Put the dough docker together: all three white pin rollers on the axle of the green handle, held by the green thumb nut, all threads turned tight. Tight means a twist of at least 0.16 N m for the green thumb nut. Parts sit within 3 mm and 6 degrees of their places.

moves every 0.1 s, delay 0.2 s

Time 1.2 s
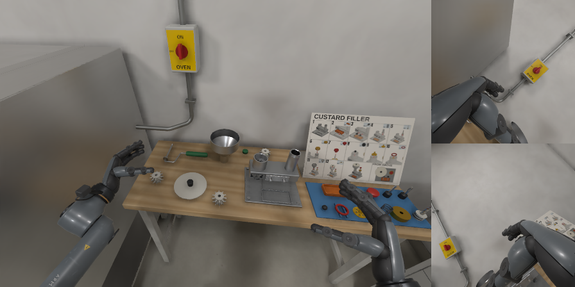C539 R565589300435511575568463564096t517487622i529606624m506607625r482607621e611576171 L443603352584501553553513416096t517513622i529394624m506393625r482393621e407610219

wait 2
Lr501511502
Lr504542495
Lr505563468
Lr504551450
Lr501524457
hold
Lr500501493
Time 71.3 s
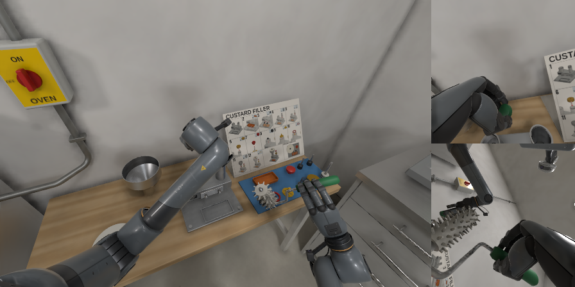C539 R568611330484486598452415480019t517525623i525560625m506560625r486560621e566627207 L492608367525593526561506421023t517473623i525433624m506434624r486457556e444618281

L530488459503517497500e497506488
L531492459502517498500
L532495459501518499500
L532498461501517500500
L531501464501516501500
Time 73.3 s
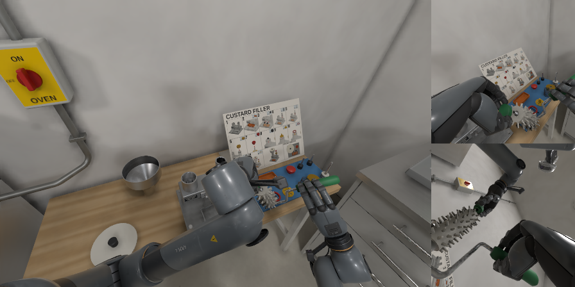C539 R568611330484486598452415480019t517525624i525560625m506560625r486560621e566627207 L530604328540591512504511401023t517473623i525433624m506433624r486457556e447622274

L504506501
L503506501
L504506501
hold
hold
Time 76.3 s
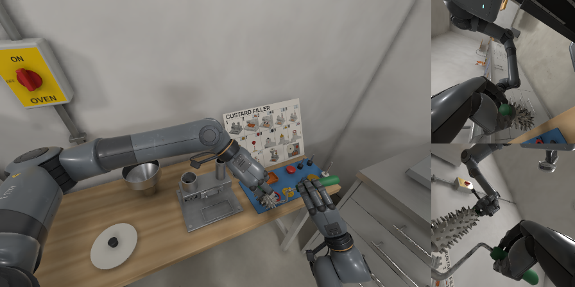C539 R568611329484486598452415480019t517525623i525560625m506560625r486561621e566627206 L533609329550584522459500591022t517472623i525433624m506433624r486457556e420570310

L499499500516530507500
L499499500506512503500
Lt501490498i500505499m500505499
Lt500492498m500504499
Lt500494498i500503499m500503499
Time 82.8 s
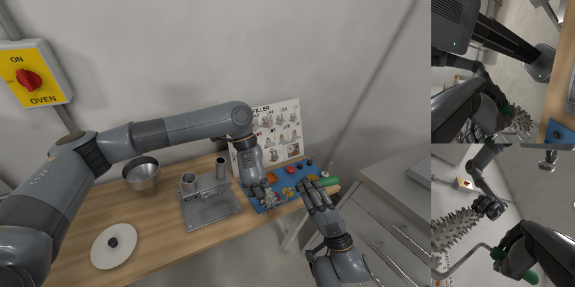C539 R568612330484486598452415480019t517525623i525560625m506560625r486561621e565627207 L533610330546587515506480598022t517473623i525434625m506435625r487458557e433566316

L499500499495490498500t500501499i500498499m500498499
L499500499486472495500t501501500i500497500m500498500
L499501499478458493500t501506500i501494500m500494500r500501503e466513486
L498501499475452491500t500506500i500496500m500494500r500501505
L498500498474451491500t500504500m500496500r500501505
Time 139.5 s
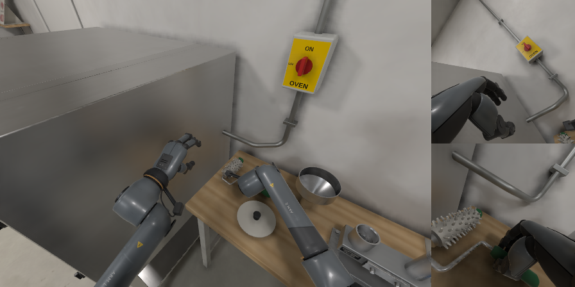C539 R544661373498598521562485577018t518526623i525561625m506560625r486560621e568616261 L484598351537558573480581445047t517485623i526421624m506421625r487459566e424623230

R499503499496500505500r499498499e486503498
R499502499497500503500t502533488r499498499
R500501499r499498499
Rr499498499
Rr499498499
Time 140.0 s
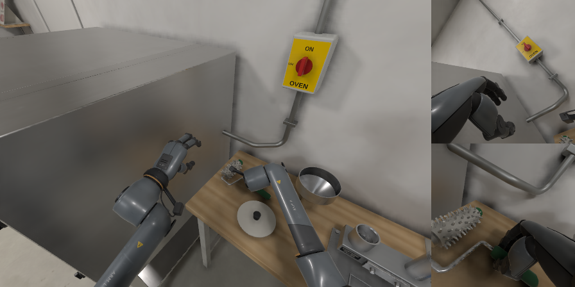C539 R543663372489599513563496577018t518526623i525561625m506560625r486560621e563617260 L484598351537558573480581445047t517485623i526421624m506421625r487459566e424623230

Rr499498499
Rr499498500
R500501500t501519495i500489497m500494498r499499500e497501499
R501502500499499501500t500502500i500499500m500499500r500499500e496501499
R501503500t500499500i500501500m500501500r500501500
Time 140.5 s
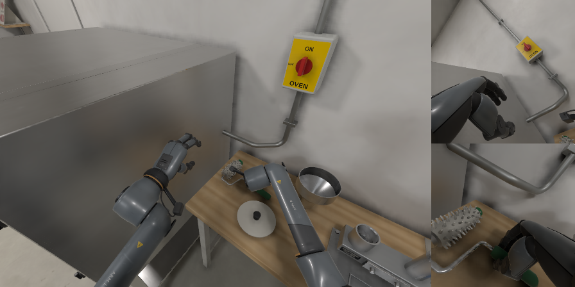C539 R544663372489599514563496577018t518525623i525561625m506560625r486560621e563617260 L484598351537558573480581445047t517485623i526421624m506421625r487459566e424623230

Rt500499500i500502500m500502500r500502500
Rt500499500i500502500m500502500r500503500
Rt500498500i500503500m500503500r500504500
Rt499494500i501509500m500510500r499509500
Rt499490500i501513500m500514500r499510500
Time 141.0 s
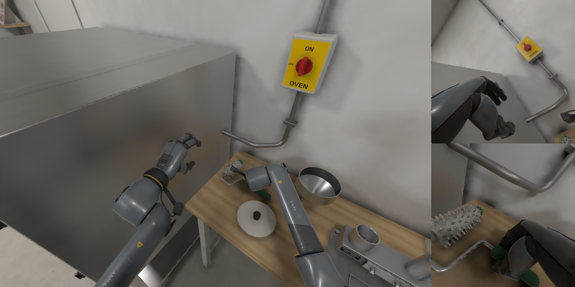C539 R544664372488599512563498578024t518523624i525564625m506562625r486563621e562617260 L484598351537558573480581445047t517485623i526421624m506421625r487459566e424623230

R500497500t499499500i500504500m500505500r500505500
R500491500t499498500i500504500m500505500r499506500
R500482499t500499500r500505500
R499473498t500492500i501509500m500509500r499510500e496501499
R498467497t500498500i500503500m500503500r500503500
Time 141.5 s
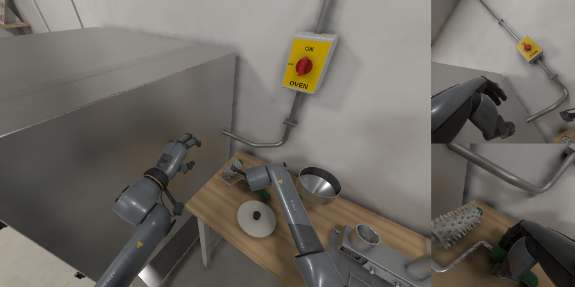C539 R544661372488599513563497578040t517517624i526574625m506574625r485573621e562617260 L484598351537558573480581445047t517485623i526421624m506421625r487459566e424623230

R496463495t500494500i501506500m500506500r499506500
R495463494t500497500i500504500m500504500
R495468494
R496475495r500502500
R497482496
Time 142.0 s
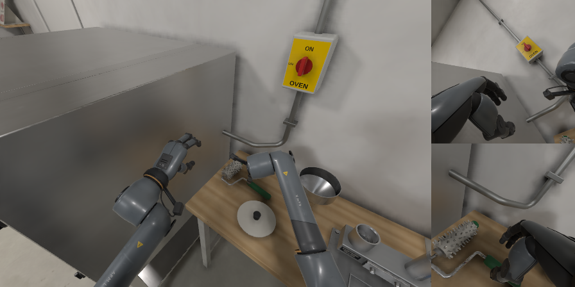C539 R542643370488598513563497578055t517510624i527582625m506582625r484582621e561617260 L484598351537558573480581445047t517485623i526421624m506421625r487459566e424623230

R498489498
hold
R500499500
hold
hold
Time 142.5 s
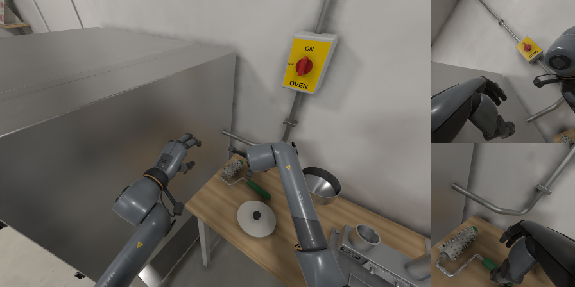C539 R541636368488599513563497578057t517510624i527583625m506583625r484584621e561617261 L484598351537558573480581445047t517485623i526421624m506421625r487459566e424623230

hold
hold
hold
hold
hold
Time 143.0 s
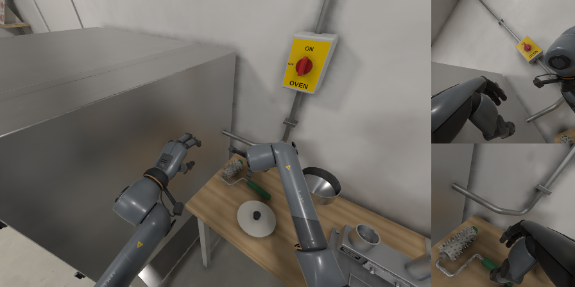C539 R541636368488599513563497578057t517510624i527583625m506583625r484584621e561617261 L484598351537558573480581445047t517485623i526421624m506421625r487459566e424623230

hold
hold
hold
hold
hold
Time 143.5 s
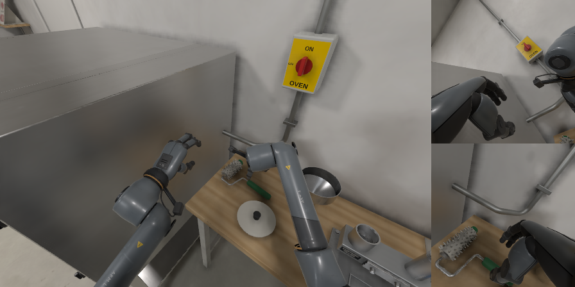C539 R541636368488599513563497578057t517510624i527583625m506583625r484584621e561617261 L484598351537558573480581445047t517485623i526421624m506421625r487459566e424623230

done
